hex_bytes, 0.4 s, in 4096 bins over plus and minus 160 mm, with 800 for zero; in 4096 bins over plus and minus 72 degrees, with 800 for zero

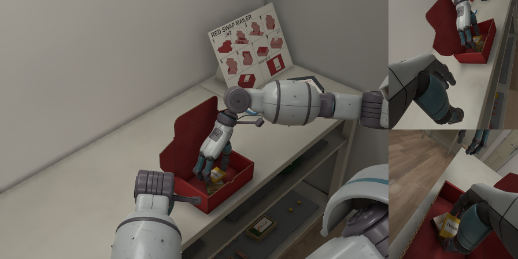R 66 1097 1222, 0 100 0, -72 1 -70, 57, tips 21 16 153, 30 94 154, 6 94 154. L -88 1008 948, -6 100 3, 4 3 -100, 60, tips 21 -18 153, 30 -98 155, 6 -99 154. Base. Camera 1154, 0 60 80, 100 0 0

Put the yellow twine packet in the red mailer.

8007F786D800800800A518008008008008008008008008008008008008008008007C6800800800800800800800800800800800800
